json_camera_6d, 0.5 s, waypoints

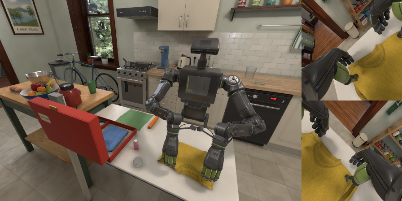R 119 319 722, 3 87 49, -24 48 -84, 43, tips 15 18 124, 21 76 126, 4 76 125, -13 76 121, -28 78 109. L 274 350 667, 1 87 50, 57 -41 71, 42, tips 15 -19 124, 21 -76 126, 4 -75 126, -12 -76 122, -28 -78 109. Base. Camera 1469, 1 -89 -45
{"right": {"position": [0.119, 0.319, 0.722], "rotation": [0.970, 0.098, -0.223, -0.243, 0.483, -0.841], "gripper": 0.043, "thumb": [0.015, 0.018, 0.124], "index": [0.021, 0.076, 0.126], "middle": [0.004, 0.076, 0.125], "ring": [-0.013, 0.076, 0.121], "little": [-0.028, 0.078, 0.109]}, "left": {"position": [0.274, 0.350, 0.667], "rotation": [-0.822, -0.275, 0.499, 0.570, -0.415, 0.710], "gripper": 0.042, "thumb": [0.015, -0.019, 0.124], "index": [0.021, -0.076, 0.126], "middle": [0.004, -0.075, 0.126], "ring": [-0.012, -0.076, 0.122], "little": [-0.028, -0.078, 0.109]}, "base": [0.000, 0.000, 0.000]}

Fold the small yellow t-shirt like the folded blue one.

{"right": {"position": [0.127, 0.301, 0.732], "rotation": [0.970, 0.108, -0.216, -0.241, 0.429, -0.870], "gripper": 0.043, "thumb": [0.015, 0.017, 0.124], "index": [0.021, 0.076, 0.125], "middle": [0.004, 0.076, 0.126], "ring": [-0.013, 0.076, 0.121], "little": [-0.028, 0.078, 0.109]}, "left": {"position": [0.280, 0.332, 0.676], "rotation": [-0.822, -0.269, 0.503, 0.570, -0.361, 0.738], "gripper": 0.042, "thumb": [0.015, -0.018, 0.124], "index": [0.021, -0.076, 0.126], "middle": [0.004, -0.075, 0.126], "ring": [-0.012, -0.076, 0.122], "little": [-0.028, -0.078, 0.109]}, "base": [0.000, 0.000, 0.000]}
